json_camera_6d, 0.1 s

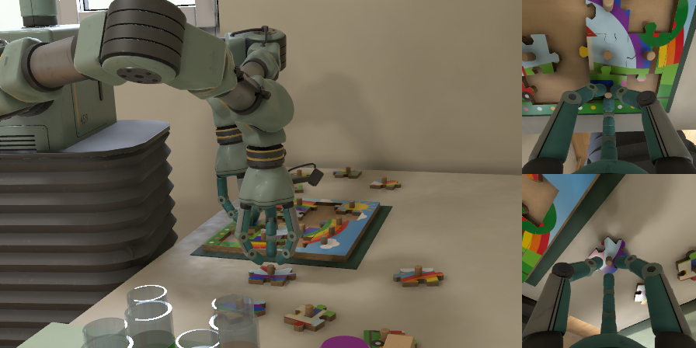R 15 130 1117, 5 97 24, -8 25 -97, 22, tips 0 -19 147, 17 9 147, -17 9 147. L -27 83 1335, 17 97 18, 15 15 -98, 9, tips 0 11 148, 11 -7 148, -11 -7 147. Base. Camera 439, -5 -97 -24
{"right": {"position": [0.015, 0.130, 1.117], "rotation": [0.995, -0.028, -0.093, -0.083, 0.248, -0.965], "gripper": 0.022, "thumb": [0.000, -0.019, 0.147], "index": [0.017, 0.009, 0.147], "middle": [-0.017, 0.009, 0.147]}, "left": {"position": [-0.027, 0.083, 1.335], "rotation": [0.974, -0.194, 0.119, 0.150, 0.152, -0.977], "gripper": 0.009, "thumb": [0.000, 0.011, 0.148], "index": [0.011, -0.007, 0.148], "middle": [-0.011, -0.007, 0.147]}, "base": [0.000, 0.000, 0.000]}

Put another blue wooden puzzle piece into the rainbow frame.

{"right": {"position": [0.015, 0.130, 1.117], "rotation": [0.995, -0.028, -0.093, -0.083, 0.248, -0.965], "gripper": 0.022, "thumb": [0.000, -0.019, 0.147], "index": [0.017, 0.009, 0.147], "middle": [-0.017, 0.010, 0.147]}, "left": {"position": [-0.028, 0.061, 1.329], "rotation": [0.979, -0.164, 0.124, 0.153, 0.177, -0.972], "gripper": 0.000, "thumb": [0.000, 0.004, 0.143], "index": [-0.001, 0.000, 0.141], "middle": [0.000, 0.000, 0.140]}, "base": [0.000, 0.000, 0.000]}
